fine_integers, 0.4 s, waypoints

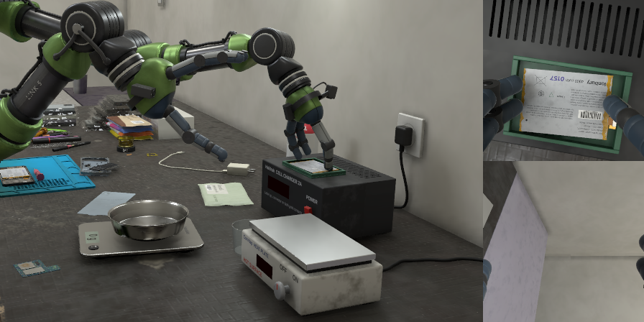R 847 -170 300, 98 13 -17, 17 2 99, 126, tips 0 -75 145, 12 74 147, -12 74 147. L 880 216 141, 16 31 -94, 78 -62 -8, 71, tips 0 45 146, 12 -44 147, -12 -44 147. Camera 1222 -1068 461, -35 90 -24, 93 37 2
84671,-16978,29957,12625,14390,12182,12610,0,-7492,14531,1151,7369,14671,-1152,7369,14671,88017,21583,14083,-26204,-12377,-4056,7124,0,4456,14570,1152,-4359,14653,-1151,-4396,14674

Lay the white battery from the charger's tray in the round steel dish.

84710,-17003,29932,12625,14390,12183,12610,0,-7422,14605,1152,7360,14675,-1151,7360,14675,87984,21546,13426,-26188,-12378,-4048,7220,0,4480,14570,1152,-4348,14677,-1151,-4427,14675
